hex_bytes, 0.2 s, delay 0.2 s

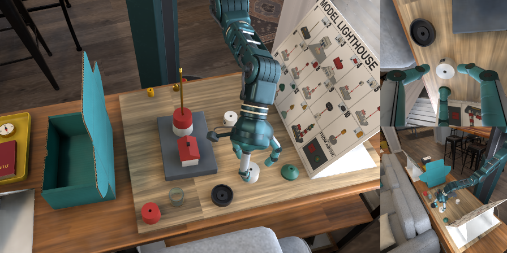R 151 722 423, 12 98 -16, 41 10 91, 65, tips 0 -41 153, 35 20 153, -35 20 152. Base. Camera 792, 0 80 60, 100 1 0

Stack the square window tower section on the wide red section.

80B80987F8008008008F7800800800800800800800800800800800800
